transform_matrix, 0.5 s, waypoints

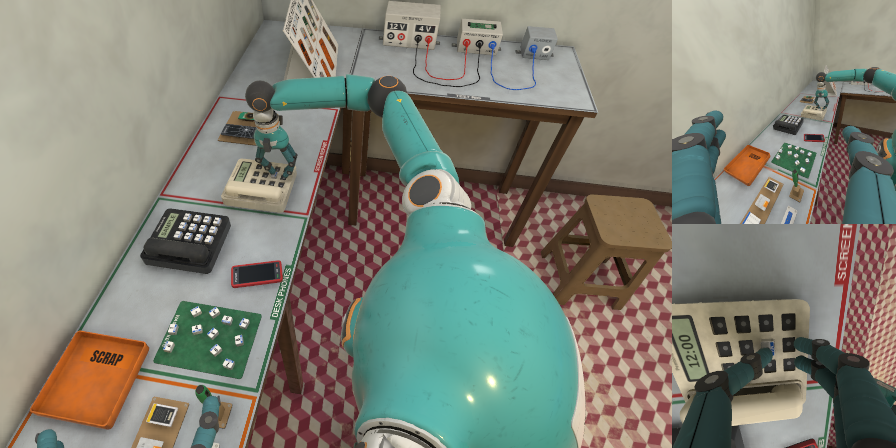R 501 -454 63, -9 -1 -100, -99 -13 9, 23, tips 0 -21 146, 12 19 147, -12 19 147. L 326 286 421, 57 -81 -17, -82 -55 -14, 126, tips 0 75 145, 12 -74 147, -12 -74 147. Base. Camera 103 334 879, 18 -61 -77, -96 -29 0
right matrix: 0.134 -0.987 -0.092 0.501 -0.991 -0.133 -0.013 -0.454 0.000 0.093 -0.996 0.063; gripper: 0.023; thumb: 0.000 -0.021 0.146; index: 0.012 0.019 0.147; middle: -0.012 0.019 0.147
left matrix: -0.020 -0.823 0.568 0.326 -0.220 -0.550 -0.806 0.286 0.975 -0.141 -0.170 0.421; gripper: 0.126; thumb: 0.000 0.075 0.145; index: 0.012 -0.074 0.147; middle: -0.012 -0.074 0.147
base: 0.000 0.000 0.000

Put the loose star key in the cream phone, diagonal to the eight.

right matrix: 0.588 -0.805 -0.073 0.510 -0.808 -0.589 -0.014 -0.360 -0.032 0.067 -0.997 0.095; gripper: 0.022
left matrix: -0.021 -0.823 0.568 0.326 -0.219 -0.550 -0.806 0.286 0.975 -0.141 -0.169 0.421
